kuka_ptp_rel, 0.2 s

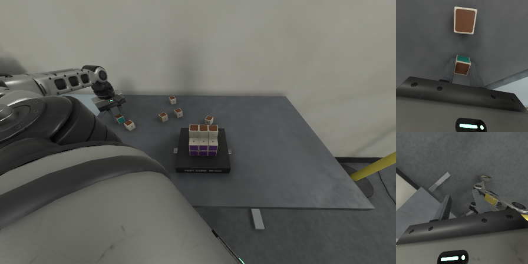R joints 121 78 -105 122 104 -100 -66, 339 -325 1011, 0 0 -100, -94 -34 0, 51. L joints 99 114 -112 79 89 -76 -125, 164 677 825, 0 0 -100, -100 1 0, 30. Torso joints 375. Base. Head 46 47. Camera 96 57 1248, 48 49 -73, 72 -70 0

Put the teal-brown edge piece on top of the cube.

L: PTP_REL {A1 -0.52, A2 0.49, A3 1.88, A4 0.92, A5 -0.32, A6 -1.38, A7 1.10}
L: GRIP(20.3)
